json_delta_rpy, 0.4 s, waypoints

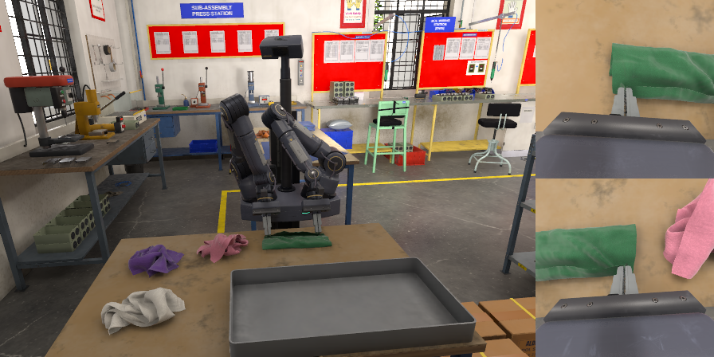R 346 -127 25, 55 1 -84, 0 -100 -1, 2. L 349 76 25, 54 0 -84, -1 -100 0, 2. Base. Camera 1583 -213 665, -95 7 -32, 8 100 -3

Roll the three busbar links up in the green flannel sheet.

{"right": {"position": {"x": -5.8, "y": 0.0, "z": -0.3}, "grip": 0.04}, "left": {"position": {"x": -7.8, "y": -0.1, "z": -0.1}, "grip": 0.05}, "base": {"forward": -0.1, "left": 0.0, "turn_left": 0.0}}
